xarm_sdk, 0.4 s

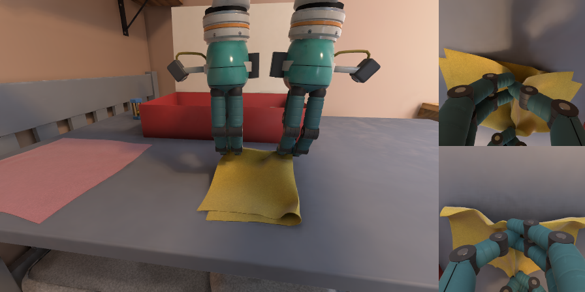R 480 -57 852, 0 6 -100, -100 0 0, 0, tips 0 1 141, 12 2 144, -12 2 144. L 476 34 851, 1 -5 -100, 100 0 1, 0, tips 0 5 143, 12 -5 144, -12 -5 145. Base. Head 8 22. Camera 190 13 967, 92 13 -37, 14 -99 0
right.set_servo_cartesian([480.3, -57.1, 852.3, -179.9, 3.3, -90.1])
right.set_gripper_position(0)
right.move_thumb(0.0, 0.6, 140.8)
right.move_index(11.5, 2.1, 143.6)
right.move_middle(-11.5, 2.2, 143.9)
left.set_servo_cartesian([476.3, 34.3, 851.5, 179.3, 3.1, 89.8])
left.set_gripper_position(0)
left.move_thumb(0.0, 4.6, 142.5)
left.move_index(11.5, -4.6, 144.2)
left.move_middle(-11.5, -4.8, 144.6)
base.move(0.0, 0.0, 0.0)
head.move(7.9, 22.0)

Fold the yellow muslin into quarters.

right.set_servo_cartesian([479.9, -57.2, 854.0, -180.0, 3.2, -90.2])
right.move_thumb(0.0, 13.3, 133.6)
right.move_index(11.5, -8.9, 138.5)
right.move_middle(-11.5, -10.7, 138.0)
left.set_servo_cartesian([476.3, 34.4, 852.7, 179.4, 3.0, 89.8])
left.move_thumb(0.0, -11.3, 133.4)
left.move_index(11.5, 7.4, 138.1)
left.move_middle(-11.5, 7.7, 138.3)
